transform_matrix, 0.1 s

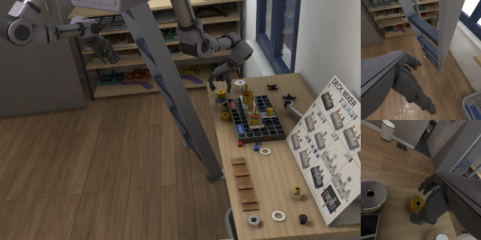R 417 -149 39, 0 -1 -100, -15 99 -1, 61, tips 15 9 124, 24 85 126, 5 84 125, -11 40 66, -27 38 60. L 158 250 219, 9 -53 -84, -70 -63 33, 96, tips 15 12 123, 26 -105 124, 5 -106 125, -16 -106 122, -40 -102 103. Base. Camera -828 -941 867, 63 54 -56, 60 -80 -10
right matrix: -0.988 -0.152 0.000 0.417 -0.152 0.988 -0.006 -0.149 0.001 -0.006 -1.000 0.039; gripper: 0.061; thumb: 0.015 0.009 0.124; index: 0.024 0.085 0.126; middle: 0.005 0.084 0.125; ring: -0.011 0.040 0.066; little: -0.027 0.038 0.060
left matrix: 0.705 -0.703 0.090 0.158 -0.562 -0.632 -0.533 0.250 0.432 0.326 -0.841 0.219; gripper: 0.096; thumb: 0.015 0.012 0.123; index: 0.026 -0.105 0.124; middle: 0.005 -0.106 0.125; ring: -0.016 -0.106 0.122; little: -0.040 -0.102 0.103
base: 0.000 0.000 0.000

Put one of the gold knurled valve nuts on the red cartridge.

right matrix: -0.988 -0.153 0.001 0.421 -0.153 0.988 -0.006 -0.146 0.000 -0.006 -1.000 0.022; gripper: 0.043; thumb: 0.015 0.020 0.124; index: 0.023 0.075 0.126; middle: 0.005 0.073 0.125; ring: -0.011 0.040 0.067
left matrix: 0.705 -0.703 0.090 0.158 -0.562 -0.632 -0.533 0.250 0.432 0.325 -0.841 0.219
